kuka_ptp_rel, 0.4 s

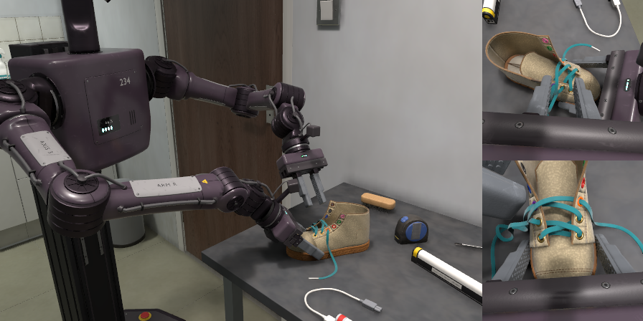R joints 66 17 -88 81 -27 -31 -93, 605 115 23, 57 48 -67, 64 -77 0, 80. L joints 55 51 -51 102 -62 -21 -95, 598 150 120, 52 -38 -77, -59 -81 0, 28. Torso joints 676. Base. Camera 888 -676 547, -48 81 -35, 87 50 -3

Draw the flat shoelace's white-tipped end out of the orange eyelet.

R: GRIP(70.2)
L: PTP_REL {A1 0.38, A2 -1.94, A3 -0.95, A4 -2.86, A5 1.00, A6 -0.37, A7 -1.95}
L: GRIP(24.9)
